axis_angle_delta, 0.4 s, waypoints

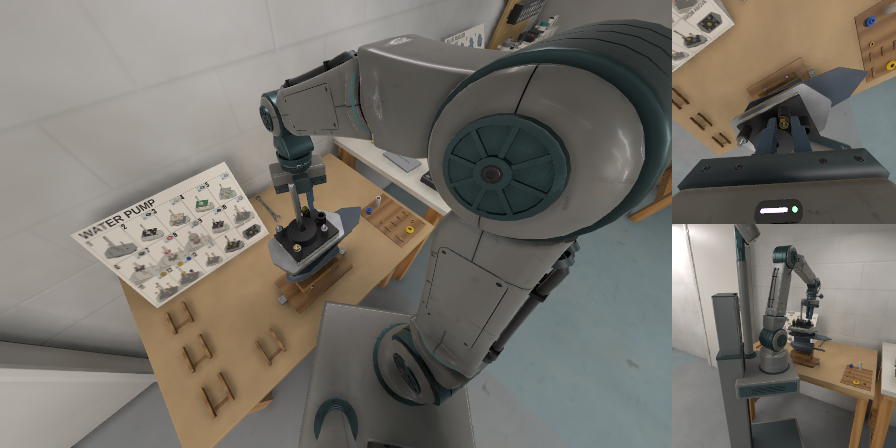R 332 291 315, -10 -5 -99, 46 -89 0, 19. Base. Head 9 55. Camera -5 161 740, 57 9 -82, 15 -99 0

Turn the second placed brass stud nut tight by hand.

position: 0.0 0.1 0.0; rotation: 0.00 0.00 1.00 35.0
